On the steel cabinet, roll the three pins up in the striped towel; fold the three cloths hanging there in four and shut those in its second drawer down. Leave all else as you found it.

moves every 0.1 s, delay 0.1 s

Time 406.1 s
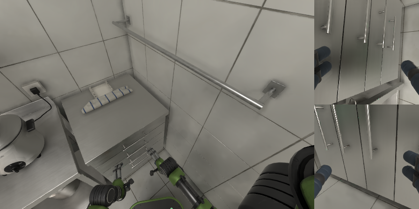C548 R493722328450557565465418545101t500441645i512558646m488558646e567658233 L453707298498567574546566441099t500559646i512442647m488442647e441645183 E492548

hold
hold
hold
hold
hold
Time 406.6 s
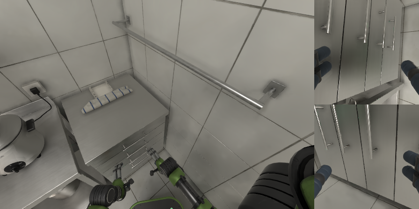C548 R493722328450557565465418545101t500441645i512558646m488558646e567658233 L453707298498567574546566441099t500559646i512442647m488442647e441645183 E492548

hold
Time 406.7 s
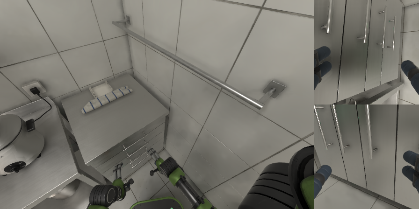C548 R493722328450557565465418545101t500441645i512558646m488558646e567658233 L453707298498567574546566441099t500559646i512442647m488442647e441645182 E492548

hold
hold
hold
hold
hold
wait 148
done
